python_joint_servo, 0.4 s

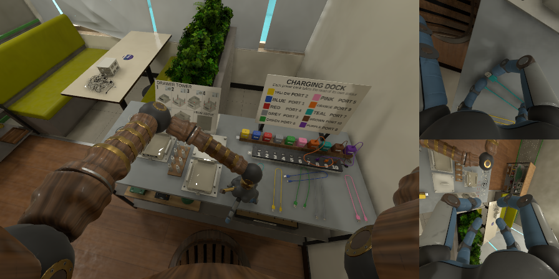R joints 48 101 -49 91 131 -91 17, 621 -127 810, 0 71 -71, 71 50 50, 56, tips 0 -38 179, 38 0 179, 0 38 179, -38 0 179. L joints -2 72 -120 102 64 -66 -8, 377 -167 3, -1 0 -100, 55 84 -1, 22, tips 0 22 163, 144 0 160, 0 -20 161, -146 0 158. Torso joints 510. Base. Head 0 54. Camera 111 -3 885, 58 0 -81, 0 -100 0
right.servo_j([0.845, 1.766, -0.857, 1.587, 2.283, -1.593, 0.296])
right.gripper.move(0.056)
right.move_thumb(0.000, -0.038, 0.179)
right.move_index(0.038, 0.000, 0.179)
right.move_middle(0.000, 0.038, 0.179)
right.move_ring(-0.038, 0.000, 0.179)
left.servo_j([-0.043, 1.259, -2.100, 1.784, 1.116, -1.148, -0.141])
left.gripper.move(0.022)
left.move_thumb(0.000, 0.022, 0.163)
left.move_index(0.144, 0.000, 0.160)
left.move_middle(0.000, -0.020, 0.161)
left.move_ring(-0.146, 0.000, 0.158)
torso.move(0.510)
base.move(0.000, 0.000, 0.000)
head.move(-0.002, 0.942)

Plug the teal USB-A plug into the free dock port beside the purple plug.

right.servo_j([0.845, 1.766, -0.857, 1.586, 2.283, -1.593, 0.296])
left.servo_j([-0.046, 1.259, -2.101, 1.779, 1.116, -1.151, -0.140])
left.gripper.move(0.013)
left.move_thumb(0.000, 0.015, 0.163)
left.move_index(0.146, 0.000, 0.157)
left.move_middle(0.000, -0.016, 0.163)
head.move(-0.001, 0.943)
